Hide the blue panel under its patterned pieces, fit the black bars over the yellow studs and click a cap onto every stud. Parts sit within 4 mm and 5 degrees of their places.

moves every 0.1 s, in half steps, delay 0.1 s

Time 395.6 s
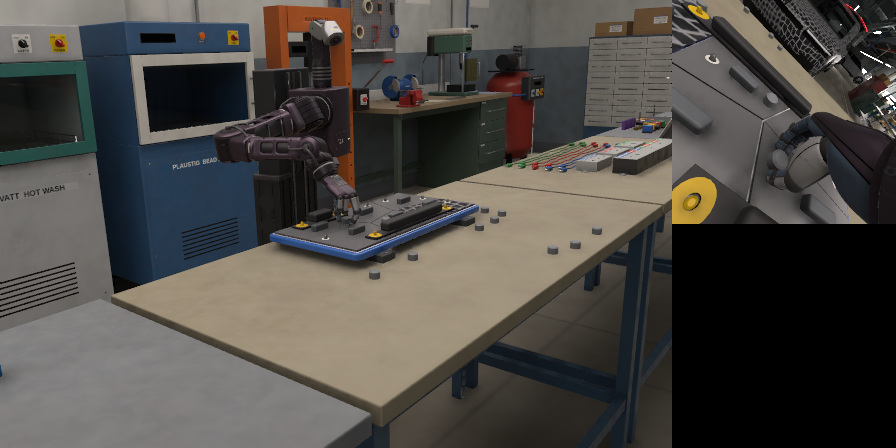C515 R501601643500600500576500435029t513518605i521559605m505559605r492535552l482534547e424557689

R500490503i499501500l500500501
R500472503r500500502l500500501
R500468503t500506500i499495500m500495500r500499502l500499502
R503476502i500495500l500499502
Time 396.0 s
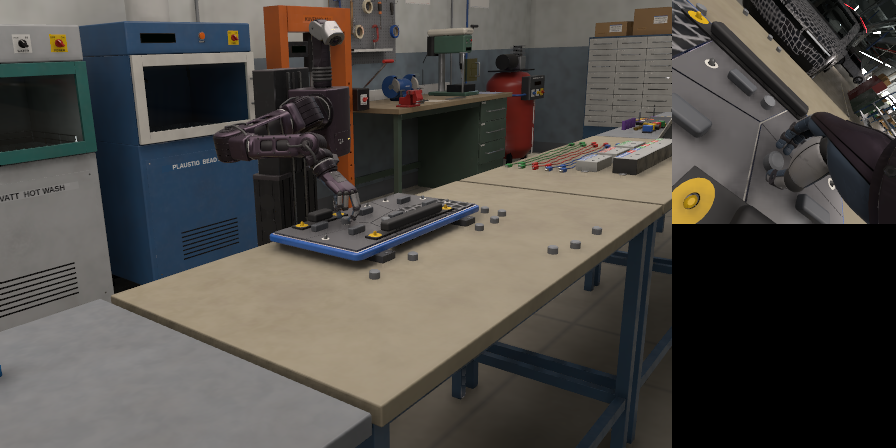C515 R501598644500600500576500435028t513519605i520560605m505559605r492535554l482534548e424557689

R502488501t500506500i500495500m500495500
Rt500505500i500495500m500495500
Rt500505500i500495500m500495500
Rt500505500i500494500m500495500
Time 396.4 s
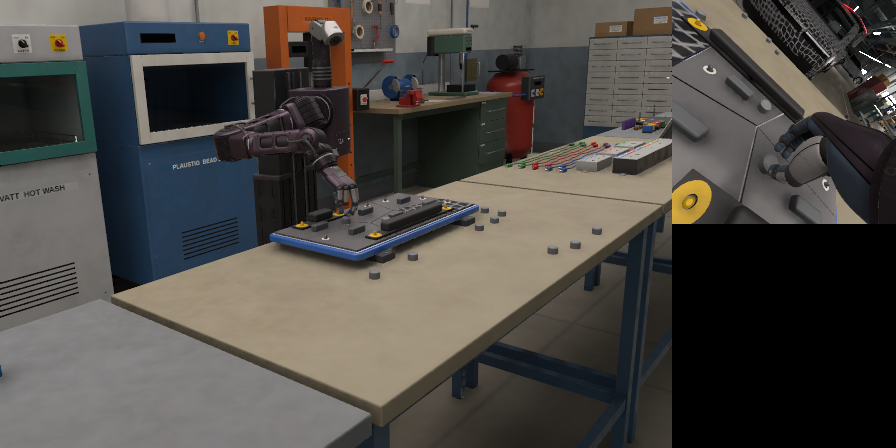C515 R501596644500600500576500435014t513526605i520553606m505553605r492534555l482533550e424557689

R503502502t500505500i500494500m500495500
R503506502t500505500i500494500m500495500
R502506501t500505500i500494500m500495500
R502508501t500506500i500494500m500495500
